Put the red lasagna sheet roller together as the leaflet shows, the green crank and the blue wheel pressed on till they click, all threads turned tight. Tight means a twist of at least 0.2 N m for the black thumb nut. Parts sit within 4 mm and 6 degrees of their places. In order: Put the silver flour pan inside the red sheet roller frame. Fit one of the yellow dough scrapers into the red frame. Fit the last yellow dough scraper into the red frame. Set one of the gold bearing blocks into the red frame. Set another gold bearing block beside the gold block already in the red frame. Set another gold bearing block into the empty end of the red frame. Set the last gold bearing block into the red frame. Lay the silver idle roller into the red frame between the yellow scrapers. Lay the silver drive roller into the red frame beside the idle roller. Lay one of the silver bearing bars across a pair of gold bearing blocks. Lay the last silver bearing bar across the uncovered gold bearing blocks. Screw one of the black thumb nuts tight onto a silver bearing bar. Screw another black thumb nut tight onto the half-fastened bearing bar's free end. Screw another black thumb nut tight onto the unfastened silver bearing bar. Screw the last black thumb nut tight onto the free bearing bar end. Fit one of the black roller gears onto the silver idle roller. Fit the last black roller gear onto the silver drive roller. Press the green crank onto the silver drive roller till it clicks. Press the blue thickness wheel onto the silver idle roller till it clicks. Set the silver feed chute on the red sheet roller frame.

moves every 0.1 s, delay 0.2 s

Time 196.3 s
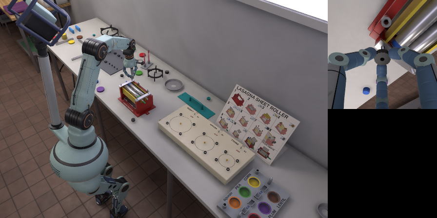C544 R441769618500600500434500425022t500481646i516510646m483508647e408674544

R500505500
R500506500
R500507500
R500507500
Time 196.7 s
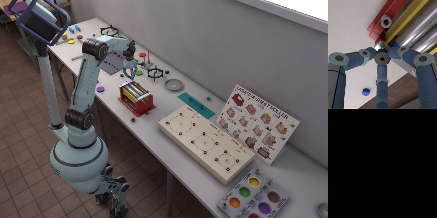C544 R441771618500600500434500425022t500481646i517510646m484509646e408674545

R500505500
R500504500
hold
hold
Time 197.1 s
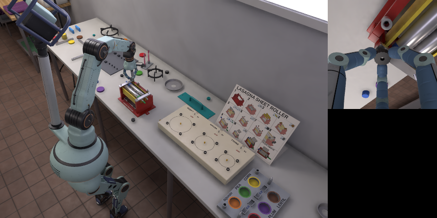C544 R441773618500600500434500425022t500481646i517509646m484509646e408675546

R499501500501523500500
R499501500501546500500
R500501500500553500500i491497496m506495497
R500501500500553500500
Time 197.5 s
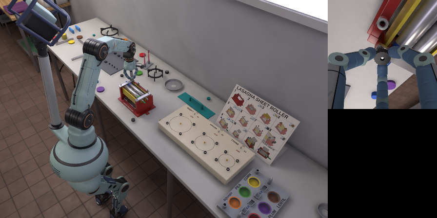C544 R441774618500600501418501443022t500480646i518509646m485509646e408675546

R500500500500553500500
R500500500500554500500
R500501500500554501500
R500500500501554501500
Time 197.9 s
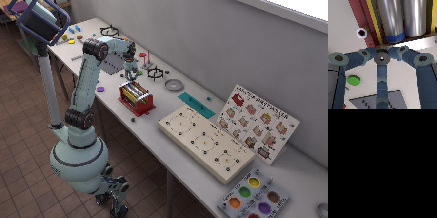C544 R441774618501600500402500520022t500480646i517509646m484508646e408675546

R500500500501554500500
R500501500500554500500
R500500500500554500500
R500500500500554501500
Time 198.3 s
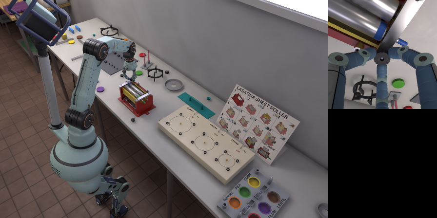C544 R441774618500600501448500585022t500480646i516509646m484508646e408675546

R500500500500554501500
R500500500500555500500
R500500500501554500500
R499500500501554500500
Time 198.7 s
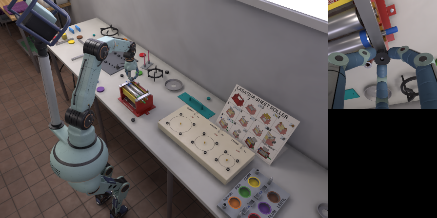C544 R441774618500600500526500597022t500480646i516509646m484508646e409675546

R500500500500554500500
R500500500500554500500
R500500500501554500500
R500500500501554500500
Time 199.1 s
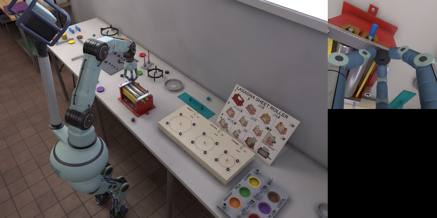C544 R441774618500600500588500547022t500481646i516509646m484509646e408675546

R499500500501554501500
R499500500500555501500
R500500500500554500500
R500500500500554500500
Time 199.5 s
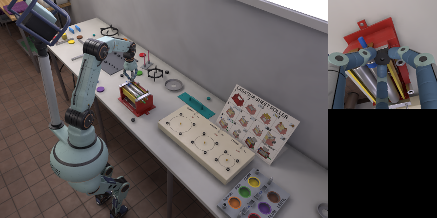C544 R441774618500600501595501468022t500481646i516510646m484509646e408675546

R499500500500554500500
R499500500500554500500
R499500500501553500500
R499500500501550500500
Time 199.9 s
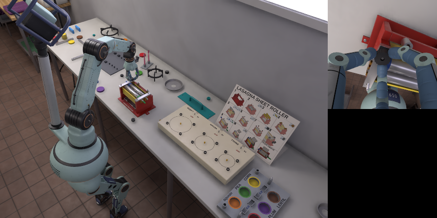C544 R441774618500600500541500409022t500481646i517510646m484509646e408675546

R500500500500532500500
hold
hold
R499500500500500500500
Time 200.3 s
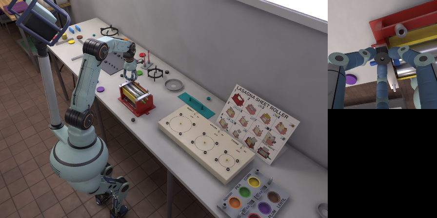C544 R441774618500600501485501401022t500481646i517509646m484509646e408675546

hold
Rt500504499i493498498m505496498
Rt500501499i498499499m502499499
R500500500t500499500i501500500m499501500
Rt500497500i502502500m497502500
Rt500495500i504503500m495502500
Rt500496500
Rt500498500m496502500
Rt500499500
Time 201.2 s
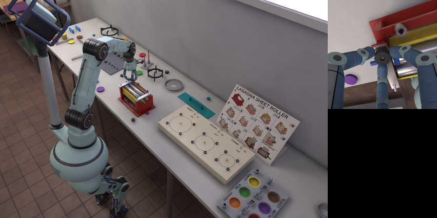C544 R441774618500600501484501401029t500477646i520511647m482511646e408675546

R500500500500497500500
R500500500500477500500
R500500500500457500500
R500500500500448500500
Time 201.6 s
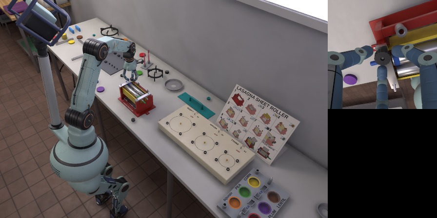C544 R441774618500600501486501401035t500475646i522513647m478512646e408675546

R500500500500446500500
R500500500500446499500
R500500500500445499500
R500499500499445500500
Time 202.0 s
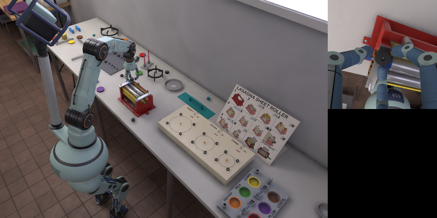C544 R441774618500600501555501417035t500475646i522513647m478512646e408675546

R500500500499445500500
R501500501500445500500
R500500500500446500500
R500500500500446500500
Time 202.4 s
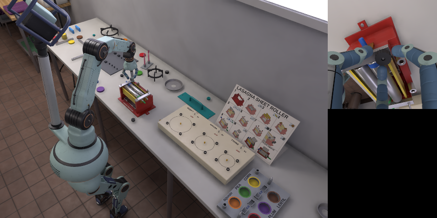C544 R441774618500600500599500485035t500475646i522513647m478512646e408675546

R500500500500446500500
R500500500499446500500
R500500500499446499500
R500500500500446500500
